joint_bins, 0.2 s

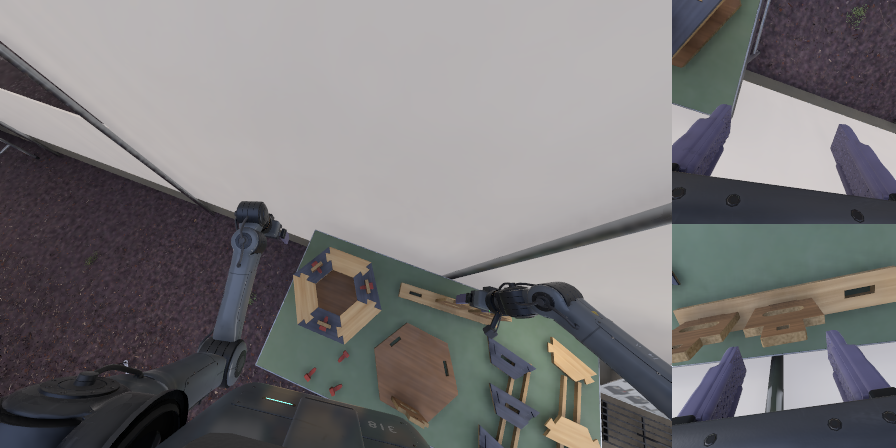R joints 38 73 -78 100 -53 -19 115, 322 -442 975, 0 0 -100, 12 99 0, 76. L joints -3 1 4 104 6 -101 -10, 410 284 1011, 0 0 -100, 0 100 0, 94. Torso joints 681. Base. Camera 214 11 1788, 35 7 -93, 19 -98 0

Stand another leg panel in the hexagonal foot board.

127 126 127 125 130 128 126 207 128 128 128 128 128 128 128 255 128 128 128 128
